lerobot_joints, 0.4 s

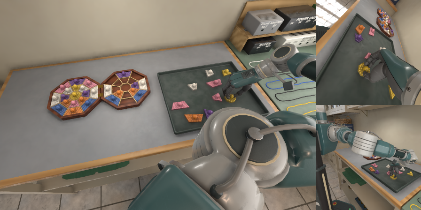R joints 89 133 -109 92 129 -70 -98, 122 -563 830, 1 0 -100, 73 68 0, 18, tips 15 29 124, 24 62 125, 6 63 125, -10 40 66, -21 39 60. Torso joints 638. Base. Head -46 57. Camera 97 -56 1345, 38 -39 -84, -72 -69 0
{"j1.pos": 88.9, "j2.pos": 132.9, "j3.pos": -109.0, "j4.pos": 92.0, "j5.pos": 129.3, "j6.pos": -70.4, "j7.pos": -98.2, "grip.pos": 19, "thumb_x.pos": 15.4, "thumb_y.pos": 29.0, "thumb_z.pos": 124.3, "index_x.pos": 23.8, "index_y.pos": 62.0, "index_z.pos": 125.4, "middle_x.pos": 6.4, "middle_y.pos": 62.6, "middle_z.pos": 125.1, "ring_x.pos": -9.6, "ring_y.pos": 40.3, "ring_z.pos": 66.0, "little_x.pos": -21.3, "little_y.pos": 39.1, "little_z.pos": 59.7, "t1.pos": 637.6, "forward.pos": 0.0, "left.pos": 0.0, "turn_left.pos": 0.0, "pan.pos": -46.1, "tilt.pos": 57.2}

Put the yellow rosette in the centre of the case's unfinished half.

{"j1.pos": 88.9, "j2.pos": 132.9, "j3.pos": -109.0, "j4.pos": 92.1, "j5.pos": 129.3, "j6.pos": -70.3, "j7.pos": -98.1, "grip.pos": 6, "thumb_x.pos": 15.2, "thumb_y.pos": 34.9, "thumb_z.pos": 124.4, "index_x.pos": 23.8, "index_y.pos": 57.3, "index_z.pos": 125.6, "middle_x.pos": 6.4, "middle_y.pos": 54.7, "middle_z.pos": 125.1, "ring_x.pos": -9.6, "ring_y.pos": 40.4, "ring_z.pos": 66.2, "little_x.pos": -21.1, "little_y.pos": 39.1, "little_z.pos": 59.7, "t1.pos": 637.4, "forward.pos": 0.0, "left.pos": -0.1, "turn_left.pos": 0.0, "pan.pos": -46.0, "tilt.pos": 57.2}
